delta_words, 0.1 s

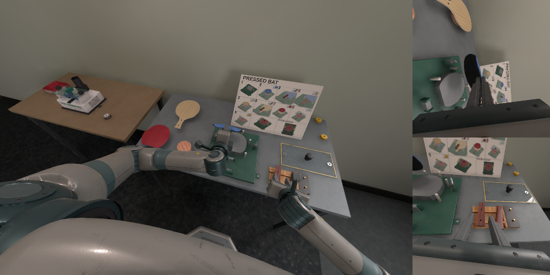R 339 658 270, 31 68 66, 91 0 -42, 43. L 99 546 477, 26 34 90, 10 -94 33, 3. Base. Camera 1565, 0 79 61, 100 0 0

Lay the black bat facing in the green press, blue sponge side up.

R right 0 tipaway 0 L right 51 up 1 away 5 tipaway 0 close 3 B500500500
